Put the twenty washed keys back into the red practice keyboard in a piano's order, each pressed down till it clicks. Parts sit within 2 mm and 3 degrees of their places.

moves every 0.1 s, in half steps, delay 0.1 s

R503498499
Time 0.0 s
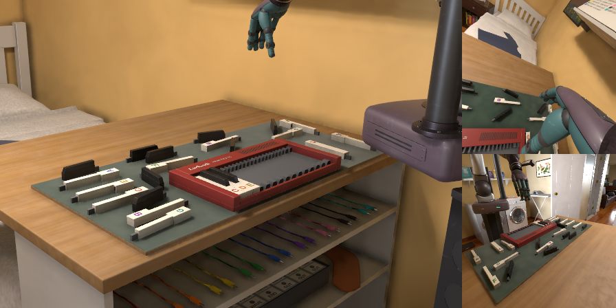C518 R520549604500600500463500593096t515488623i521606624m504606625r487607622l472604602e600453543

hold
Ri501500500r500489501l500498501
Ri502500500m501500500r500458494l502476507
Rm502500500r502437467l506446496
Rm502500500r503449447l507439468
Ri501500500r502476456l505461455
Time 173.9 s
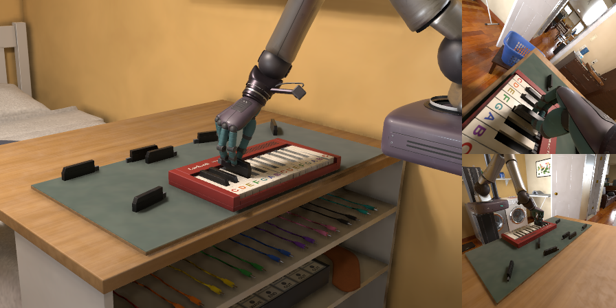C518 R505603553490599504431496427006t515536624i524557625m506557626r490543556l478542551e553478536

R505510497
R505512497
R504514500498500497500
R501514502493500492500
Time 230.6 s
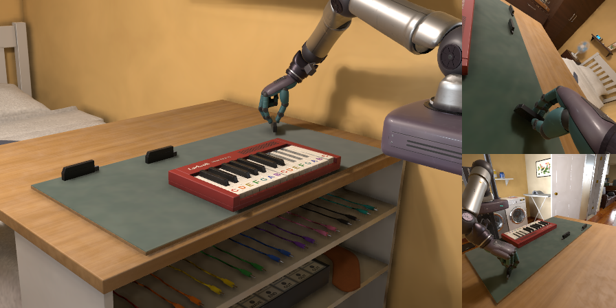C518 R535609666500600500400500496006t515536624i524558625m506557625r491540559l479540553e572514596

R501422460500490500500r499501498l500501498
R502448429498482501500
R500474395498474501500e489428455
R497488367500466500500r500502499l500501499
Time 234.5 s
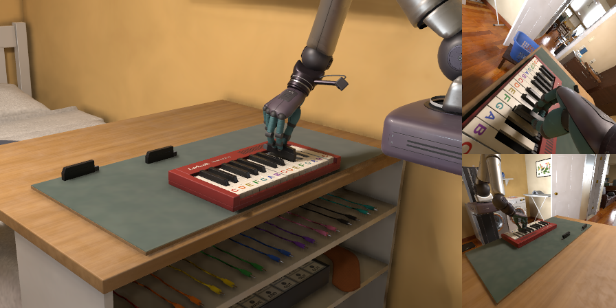C518 R533604583489599504433495426006t515536624i524557625m506557625r490543556l478542551e567477563

R505512497
R502512499496500498500
R499514503494500494500
R498514504490500492500
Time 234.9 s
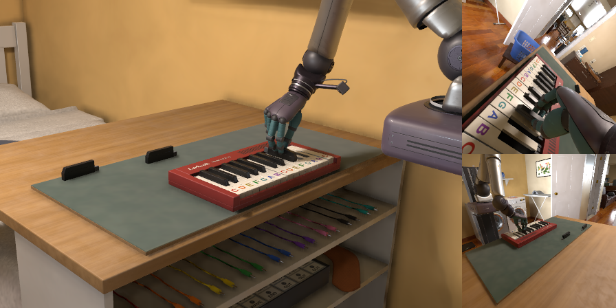C518 R534606583489599504433496426006t515536624i524557625m506557625r490543556l478542551e566478564

R498512504491500489500t500509497i499495499m500496498
R499508503493500492500t500503499i500498499m500498499
Rt500499500i500501500m500501500
Rt500497500i500503500m500503500
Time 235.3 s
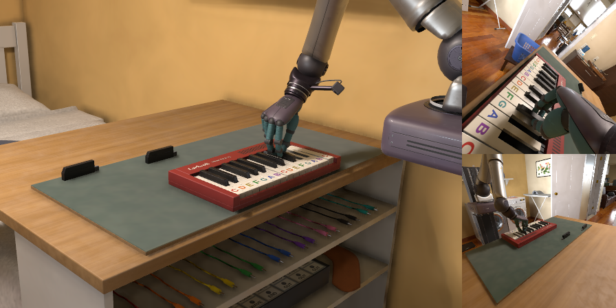C518 R533608583494600499433495426007t515536624i524558625m506557625r490543556l478542551e563481565

Rt500496500i500504500m500504500
hold
hold
Rt500496501
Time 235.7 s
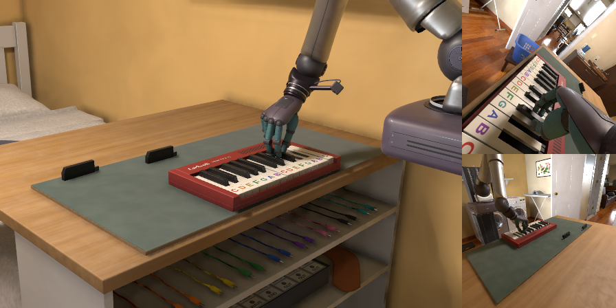C518 R533608583495600499433495426012t515534624i524561625m506561625r490543556l478542551e563481565

Rt500496501
Rt500495501i500499500
hold
Rt500495501
Rt500495501
Rt500495501
Rt500495501
R503492501t500495501
R503476501
R503468501t500505500i500496500m500496500r500497510l501497509
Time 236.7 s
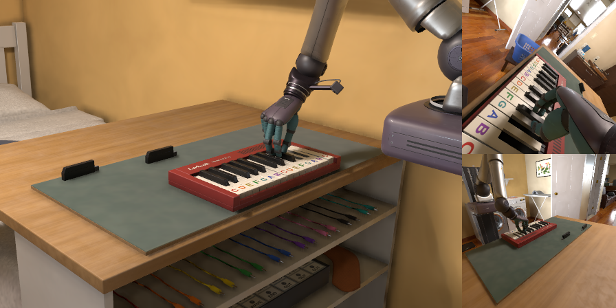C518 R533608583495600499433496426017t515530625i524561625m506562625r490543556l478542551e563481565

R504470502501502497500
R507482503501502495500t500508499i500496500m500496500
R508492505502504492500t500506500i499495500m500495500
R507500503t500505500
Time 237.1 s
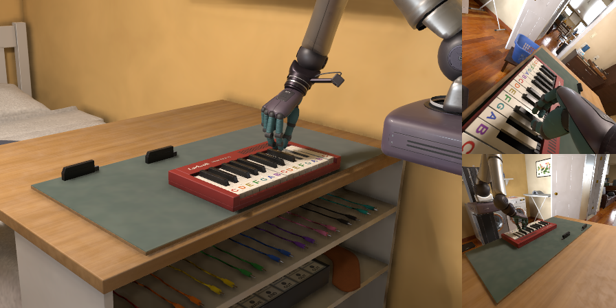C518 R534604584496600499432497427009t515534624i524557625m506558625r490540566l479539559e564478563

R504506502501502495500t500504500i500495500m500495500
R503514501t500505500i500496500m500495500
R502520499t500502500i500499500m500499500
R501524497t501507498i499497499m500498499r500500499l500501499
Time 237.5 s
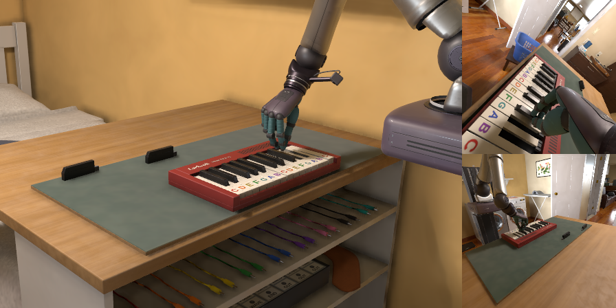C518 R534604584500600500431500428000t515540625i524552625m506552625r490540566l479539560e564479562

R501528497t501512496i499495499m500495498r500500497l500500498
R499530498t501510496i499497499m500496498l501500497
Rt501505499i500501501m500499500r500500497l501500497
R504528502t502508498i500501500m500499500r500500497
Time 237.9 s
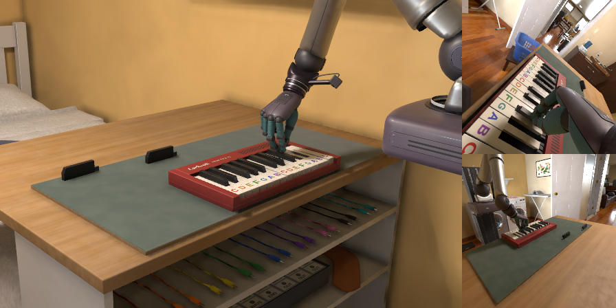C518 R534606583499600499431499427000t514541624i523546624m506549624r490540564l479539558e563480563

Rt502513496i500499500m500497499r500500497l500500498
Rt503516494i500499499m500496498r500500497l500500498
Rr500500497l500500498
R505524504t503515495m499497499l500501498
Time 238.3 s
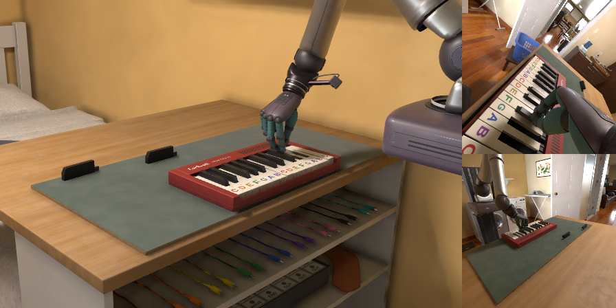C518 R533606583499600499431499427000t514540625i522545624m506549624r490540560l479539555e563480563

R505512504r500501498l500501498
R505494504
R505474504t502508497i500503501m500501500r500500501l500500501
R504454502t501495500i501511502m501510501r500500504l500499504
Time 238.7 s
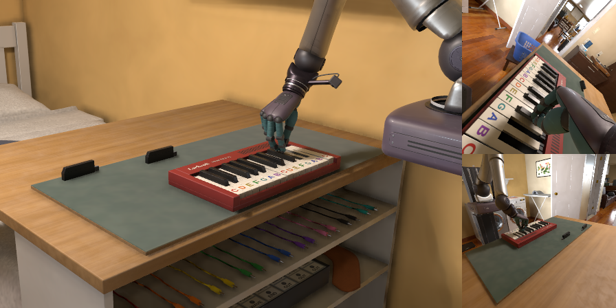C518 R534606583500600500431500427000t514542624i523548624m506549624r491541558l479540552e563479562

R504450500t501487500i501513501m501513500
R503460498t500486501i502513501m500513501r499501505l500499505
R502478499i500509500r499501504l500500504
hold
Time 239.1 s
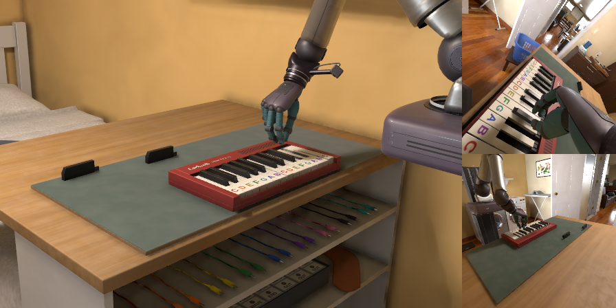C518 R534599584500600500431500428014t515532624i524561626m507562625r490540562l479539557e565475559

Rr500500502
Rm500501500
Rr500499501
hold
B500503500
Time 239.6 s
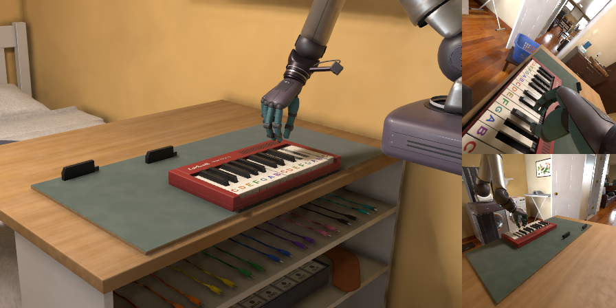C518 R534598584500600500431500428022t515528625i524565626m506566625r490540566l478539560e566474559

B500511500
B500523500
B500535500
B500546500
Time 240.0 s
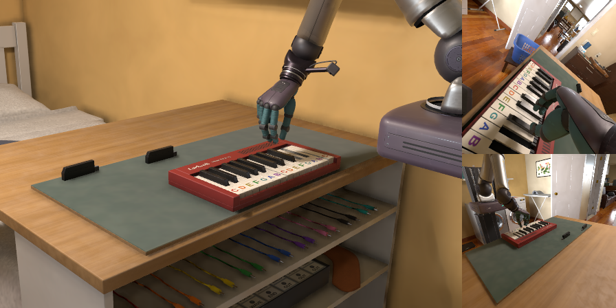C518 R530598579500600500431499428022t515528625i524565626m506566625r490540566l478539560e563474555

B501554500
B501559500
B500562500
B500564500
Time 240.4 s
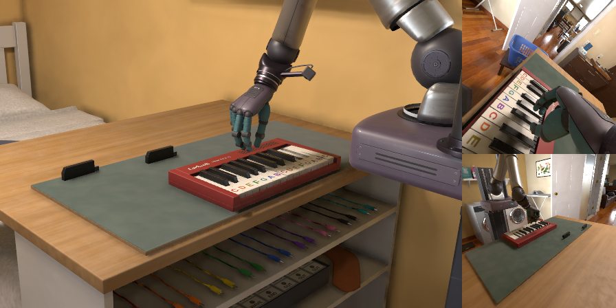C518 R512598561500600500431500428022t515528625i524565626m506566625r490540566l478539560e547474539

B500563500
B500559500
B500552500
B500544500
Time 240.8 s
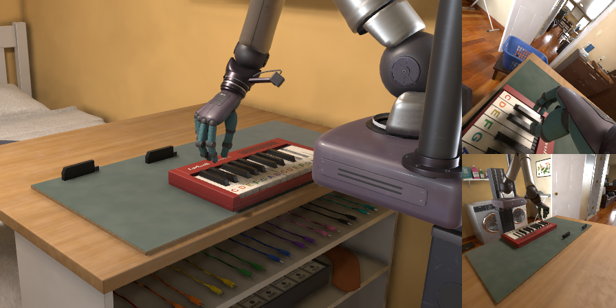C518 R493598542500600500431500428023t515528625i524565626m506566625r490540566l478539560e528474519

B500535500
B500525500
B500512500
hold
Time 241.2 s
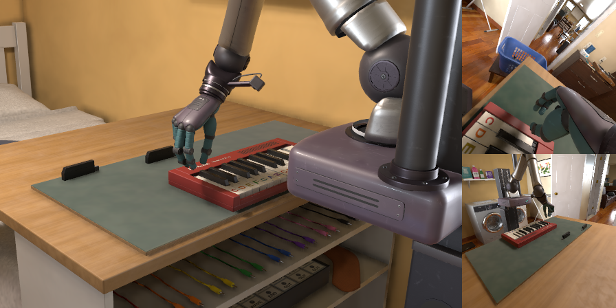C518 R484598532500600500431500428023t515528625i524565626m506566625r490540566l478539560e517474507

hold
hold
hold
hold
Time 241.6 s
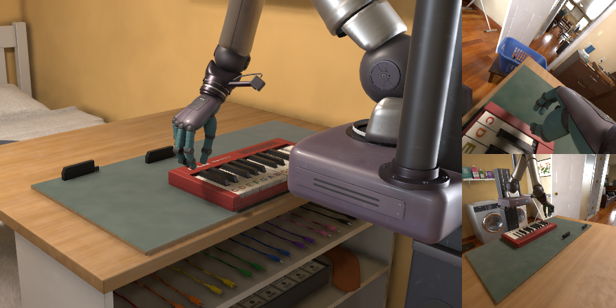C518 R484598532500600500431500428023t515528625i524565626m506566625r490540566l478539560e516474507

hold
hold
R497498502500504500500
R488498507500510500500
R464500517500524500500
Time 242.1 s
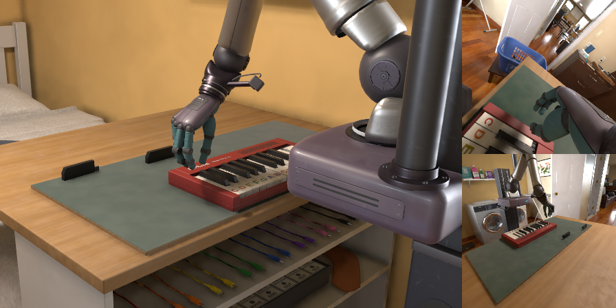C518 R484598532500600500430500428023t515528625i524565626m506566625r490540566l478539560e516474507

R439500530500542500500
R404500546500564500500
R379500558500580500500
R361502567501592502500
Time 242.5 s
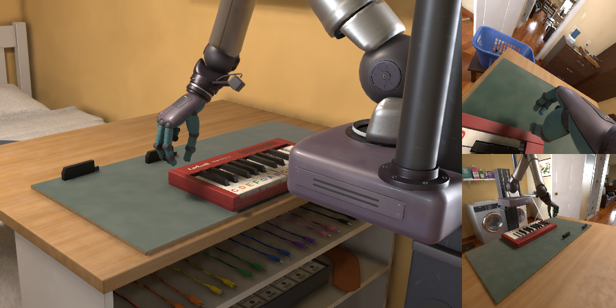C518 R472598538501600500414500449023t515528625i524565626m506566625r490540566l478539560e514476506

R351500570501598502500
R348500572501602502500
R349500571501602502500
R361500567501594502500
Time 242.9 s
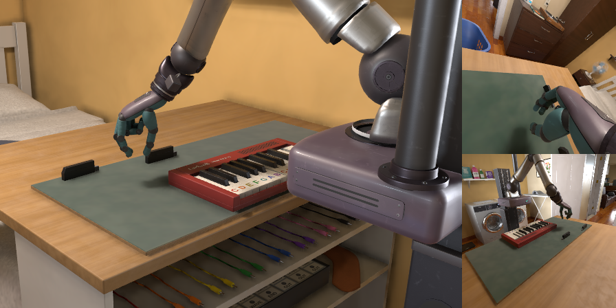C518 R447599550501600499400501503023t515528625i524565626m506566625r490540566l478539560e506481502

R371500561504586502500e411590421
R384498555504576502500e406612405
R397496545504566502500e414624407
R421494531504550502500
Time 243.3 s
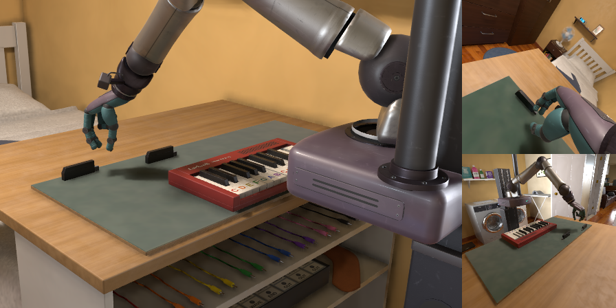C518 R426599560501600499413502550023t515528625i524565626m506566625r490540566l478539560e492495491

R450498518504532502500
R476504510
R491512505
R499518503
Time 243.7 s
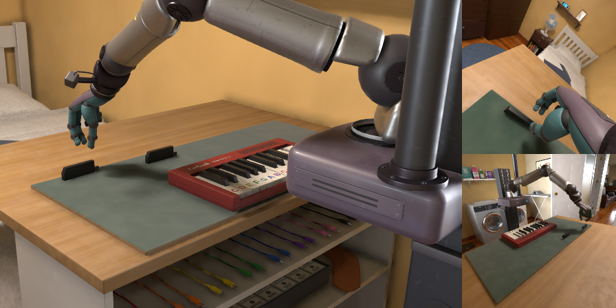C518 R417600563500600500424500565023t515528625i524565626m506566625r490540566l478539560e484508482

R503520501500502500500
R503518501
R503514501
hold
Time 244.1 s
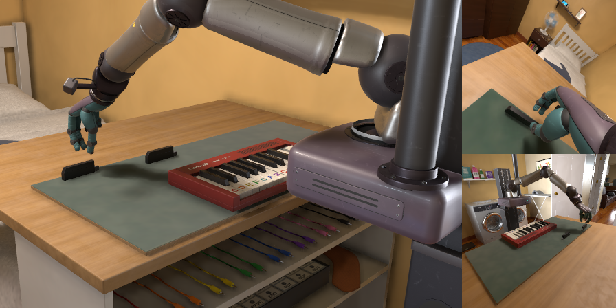C518 R417603564500600500424500565023t515528625i524565626m506566625r490540566l478539560e484511482

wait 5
R504498500
hold
hold
hold
R497508495
R491518489
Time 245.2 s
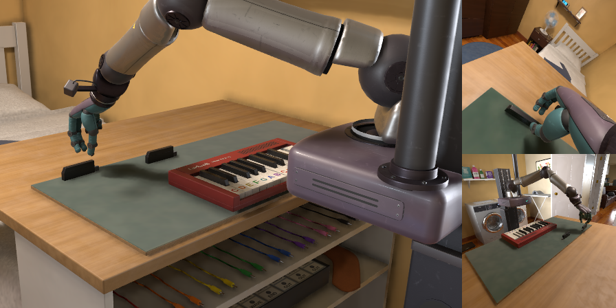C518 R417604564500600500424500565023t515528625i524565626m506566625r490540566l478539560e484512483

R488530484
R489534486501502502500
R494534490
R497528495t500507500i500494500m500495500
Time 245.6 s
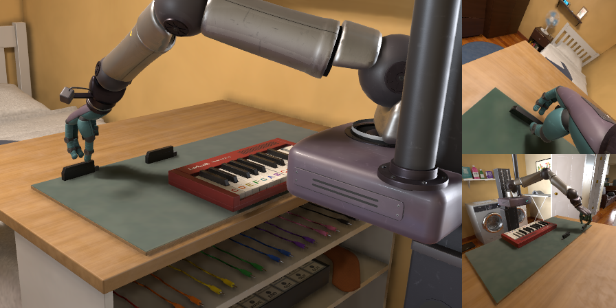C518 R415608562500600500424500566023t515528625i524565626m506566625r490540566l478539560e482515482

R501518497
R503512501t500507500i500494500m500495500
R503504501t500506500i500494500m500495500
Rt500506500i500494500m500495500
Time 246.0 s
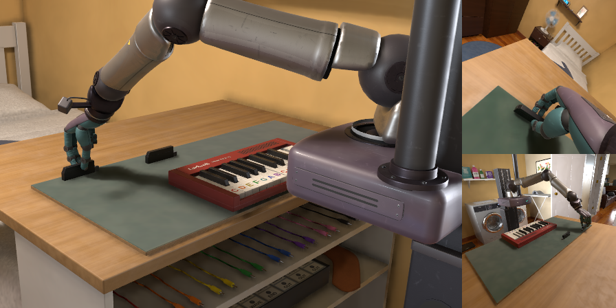C518 R414612561500600500425500566011t515534625i524560626m506561625r490540566l478539560e482517482

Rt500501499i500499499m500495499
Rt501506498i499497499m500498499
Rt501512496i498495498m500497498r500500498l501500498
Rt502517495i498492498m500496498r500500497
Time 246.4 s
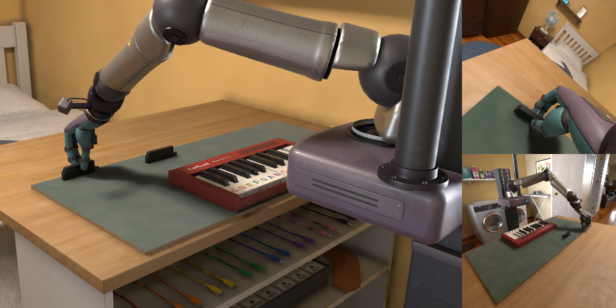C518 R414612561500600500425500566008t515535625i524558626m506558626r490540566l478539560e482518482

Rm500494497l501501497
Ri499492497r500500497
Rt501514495i499491497r500500497l501500498
Rl500500498
